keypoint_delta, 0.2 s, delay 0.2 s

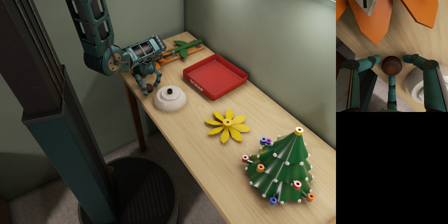R -136 789 886, 0 100 0, 82 0 -57, 60, tips 0 -38 152, 33 19 152, -34 19 152. Base. Camera 805, -4 73 68, 100 6 0

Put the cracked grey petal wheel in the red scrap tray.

R496439496503496526509501520t500500500i500500500m500499500 B500500500
